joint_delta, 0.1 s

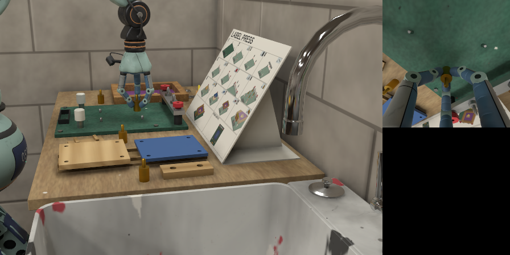R joints -13 17 122 -3 33 -5, 376 88 64, 0 0 -100, 94 34 0, 17, tips 0 -16 147, 14 8 146, -15 9 146. Torso joints 268. Base. Camera 266 -1184 391, 20 93 -30, 98 -21 1

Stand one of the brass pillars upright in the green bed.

R510516479502505489485t500511495i487492493m513493493 B500500500
